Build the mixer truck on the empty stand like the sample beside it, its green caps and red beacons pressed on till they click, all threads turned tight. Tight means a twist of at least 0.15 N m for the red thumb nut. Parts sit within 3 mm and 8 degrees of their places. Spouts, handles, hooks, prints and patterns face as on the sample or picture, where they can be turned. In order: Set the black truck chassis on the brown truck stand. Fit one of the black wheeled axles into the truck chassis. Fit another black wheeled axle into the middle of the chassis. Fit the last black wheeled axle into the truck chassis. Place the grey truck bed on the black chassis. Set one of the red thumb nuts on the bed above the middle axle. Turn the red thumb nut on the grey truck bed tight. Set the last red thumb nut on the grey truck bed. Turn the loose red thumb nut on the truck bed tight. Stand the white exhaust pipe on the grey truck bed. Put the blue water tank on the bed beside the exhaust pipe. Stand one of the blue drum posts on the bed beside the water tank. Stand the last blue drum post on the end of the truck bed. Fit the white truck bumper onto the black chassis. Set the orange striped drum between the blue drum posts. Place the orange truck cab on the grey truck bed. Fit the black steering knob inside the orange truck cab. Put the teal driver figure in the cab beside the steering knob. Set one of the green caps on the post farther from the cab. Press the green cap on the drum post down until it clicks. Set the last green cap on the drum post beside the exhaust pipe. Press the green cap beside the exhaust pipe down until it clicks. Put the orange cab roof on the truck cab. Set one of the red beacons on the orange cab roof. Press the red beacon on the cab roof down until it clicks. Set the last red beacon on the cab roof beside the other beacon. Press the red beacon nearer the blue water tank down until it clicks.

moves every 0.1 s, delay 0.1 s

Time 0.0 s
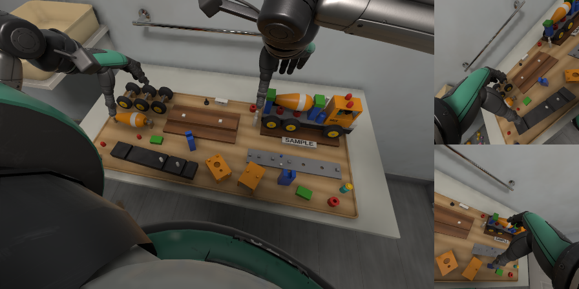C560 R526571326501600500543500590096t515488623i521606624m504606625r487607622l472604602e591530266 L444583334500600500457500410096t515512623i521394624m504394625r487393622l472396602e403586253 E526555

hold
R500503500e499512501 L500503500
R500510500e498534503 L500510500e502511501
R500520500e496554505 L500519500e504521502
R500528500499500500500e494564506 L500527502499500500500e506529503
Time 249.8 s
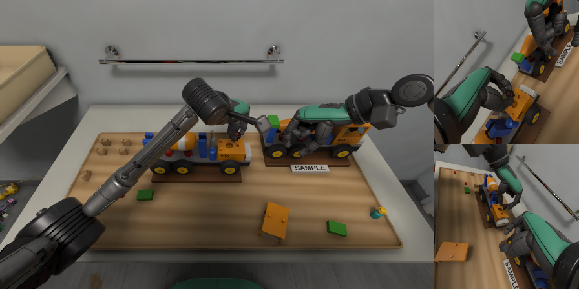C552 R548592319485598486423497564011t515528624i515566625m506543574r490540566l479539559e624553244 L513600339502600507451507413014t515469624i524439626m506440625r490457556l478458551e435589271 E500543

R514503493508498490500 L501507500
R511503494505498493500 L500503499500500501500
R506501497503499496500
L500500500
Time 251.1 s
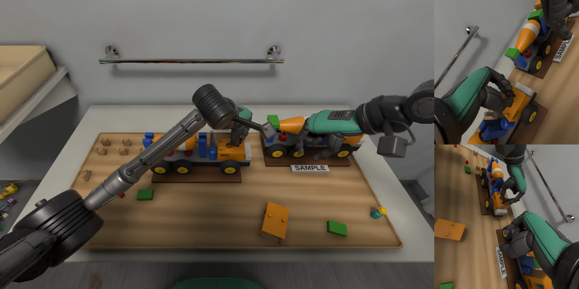C552 R555594317501600499421501561011t515528624i515566625m506543574r490540566l479539559e627545238 L514605339500600505451505413014t515469624i524439626m506440625r490457556l478458551e434588272 E500543

L500506500
L500507500t501484495i498511496m500505498
L500507500t501483495i498512496m500506498
L500508500
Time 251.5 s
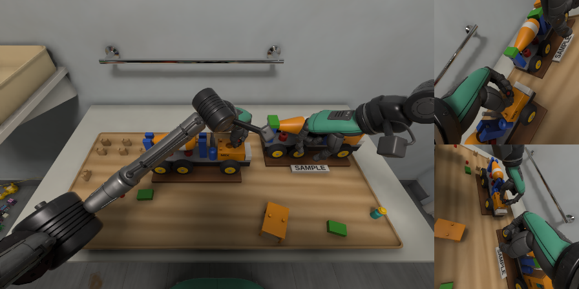C552 R555594317501600500421501561011t515528624i515566625m506543574r490540566l479539559e627545239 L514607339500600505451505413014t514469624i524440626m506440625r490457556l478458551e434588272 E500543

hold
Lt503483494
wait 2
Rt500499500i500502500
Rt500492502i500511502m499501510
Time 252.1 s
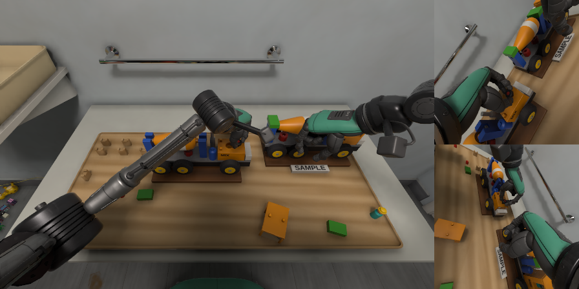C552 R555594317501600500421501561012t515528624i515566625m506543574r490540566l479539559e627545239 L514608339500600506451505413013t514468624i524440626m506441625r490457556l478458551e434589272 E500543

Rt500478502i501524502m498512532
Rt500467500i504531500m499540547
Rt500468497i504528497m500553540
Ri507518496m502546518
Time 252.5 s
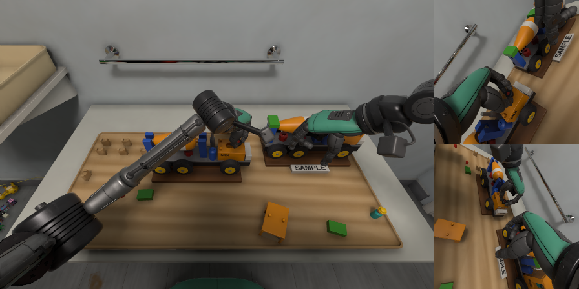C552 R555594317501600500421501561075t515497626i519598626m504576622r490540566l479539559e627545239 L514608339500600506451505413013t514468624i524440626m506441625r490457556l478458551e434589272 E500543

Ri505508498m502530503
Lt504483495m500506497
hold
hold
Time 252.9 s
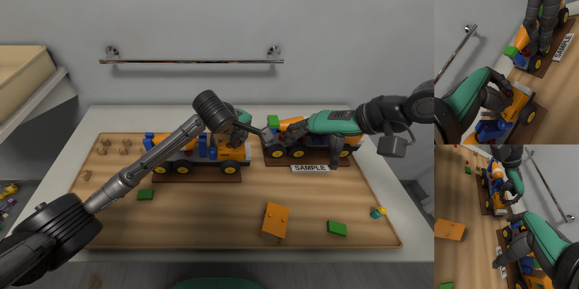C552 R555594317501600500421501561096t515488623i523606624m506606625r490540566l479539559e627545239 L514608339500600506451505413013t514469624i524440626m506441625r490457556l478458551e434589272 E500543

R509503497500502500500t500509501i500495501m500494500 L499503500t502490498i498506498m500503499
R520507493500504500500t500515501i500490501m500488500 L499502500t500499500i500501500m500501500
R534513487500509500500t500515501i500488501m500488500 Lt500501500i500499500m500499500
R544516483500513500500t500512500i500488500m500488500 L500502499t500501500i500498500m500498500
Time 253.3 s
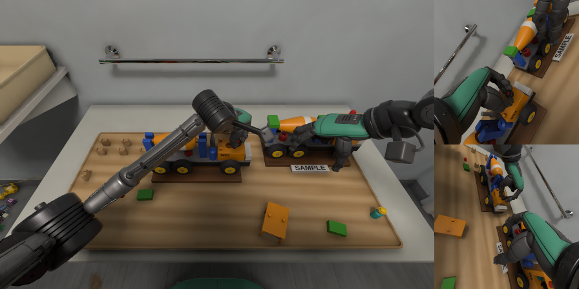C552 R562597314501600499424501566079t515501624i523596626m506596625r490540566l479539559e629536232 L514608339500600505451505413016t514470624i525439626m506440625r490457556l478458551e434589271 E500543

R550518480500516500500t500512500i500489500m500488500 Lt500502500i500498500m500498500
R552519478500518500500t500514500i500489500m500488500 L500498500t500502500i500498500m500497500
R552519478500519500500t500513500i500489500m500488500 L500489500t500507500i500490499m500491500r500501502l500501501
R552519478500519500500t500511500i500489500m500488500 L498479500500501500500t501501500i499496499m500496500r500500503
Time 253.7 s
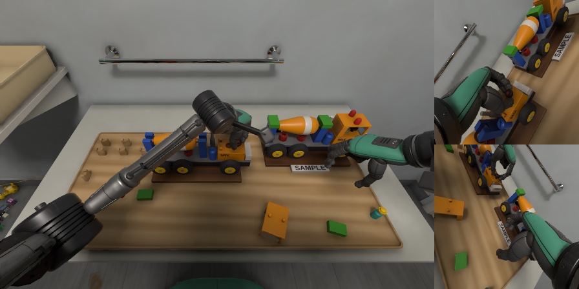C552 R579603307500600499440501580054t515514624i523584626m506583625r490540566l479539559e627518224 L514608339500600505451504413020t514472624i525436626m506437625r490457556l478458551e434589271 E500543

R552520479500519500500t500502500i500489500m500489500 L490467496500505500500t501505500i499493500m500493501r500501504l501502505
R551522479499517499500t500502500i500495500m500495500 L479462492500509500500t501509500i499492500m501491500
R545523480499515499500t500498500i500499500m500499500 L464468487499513500500t500515500i500486500m501486500r500503504l500501503
R537523483500512499500t500505499i500498499m500498499r500500499 L453481482499515501500t500514500i500487500m500486500r500502504l501502503
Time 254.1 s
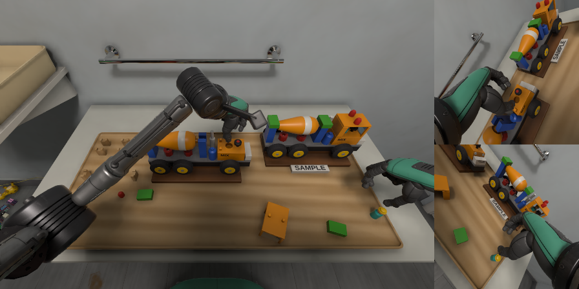C552 R601613298499600499464501593037t515520625i523573626m506572625r490540566l479539559e624509216 L506593336501600505442505419044t515482624i524424625m506424625r490459561l479460555e428585273 E500543

R524522489500507499500t500501500i500498500m500499500r500500501 L446493479499517501500m500491500l501501503
R511519495500503500500t500502500m500499500r500500501 L445498478498519501500r500500502
R504511498t500505500i500497500m500497500r500500499l500500499 L444500479498520501500r500500502
R501504500t500502500i500499500m500499500r500500499l500500501 L445500479498521501500r500500502l500500501
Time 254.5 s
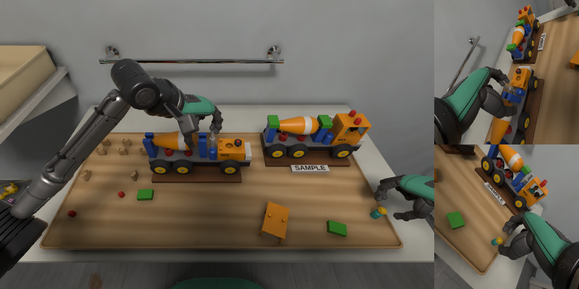C552 R608620295499600499471500596033t515523624i523571625m506571625r490540566l479539559e626513215 L485591327501600504424503436061t515491624i524415626m506415625r490460564l479462558e408583264 E500543

Rt500499500r500500501 L444501478498521501500
Rt500498500m500502500r500500501l500500501 L444502478498521501500l500499501
L445505479498521501500
Rm500501500 L447510479498521501500
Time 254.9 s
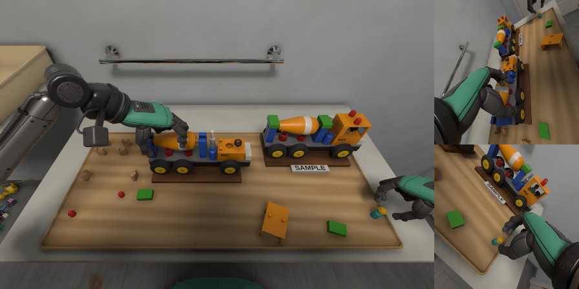C552 R608621295499600499471501596032t515523624i523570625m506571625r490540566l478539560e626513216 L463592318500600502408501460061t515492624i524415626m506415625r490460566l479461559e392577250 E500543

L452522482498519501500
L460535485499518501500
L473548490499516501500
L486553494499514501500
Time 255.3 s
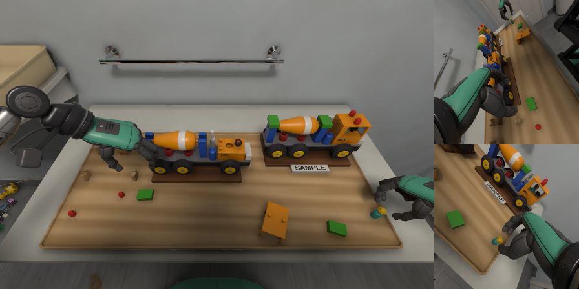C552 R608621295499600499471501596032t515523624i523570625m506571625r490540566l478539560e626513216 L448601312500600501402500482061t515492624i524415626m506415625r490460566l479461559e386574241 E500543

L495553497499510501500
L499547499500506501500
L500536500
L500524500
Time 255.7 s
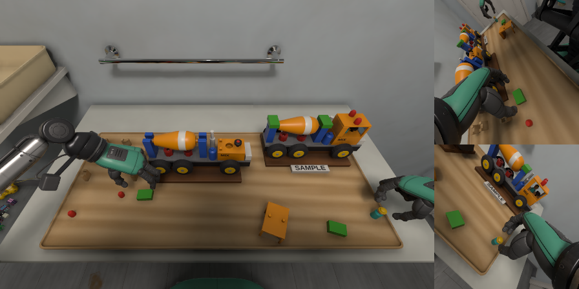C552 R608621295499600499471501596032t515523624i523570625m506571625r490540566l478539560e625513215 L446622311499600500400499494061t515492624i524415626m506415625r490460566l479461559e388577237 E500543

L500512500
hold
hold
hold
hold
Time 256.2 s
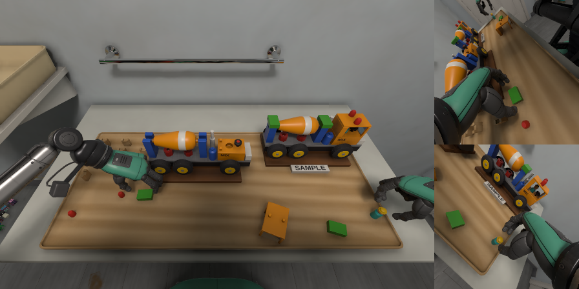C552 R608621295499600499471501596032t515523624i523570625m506571625r490540566l478539560e626513216 L446626311499600500400499494061t515492624i524415626m506415625r490460566l479461559e389579237 E500543

R500505499
R499511498
R499515498
R500515499t500502500i500497500m500498500
R500512500t500505500i500495500m500496500
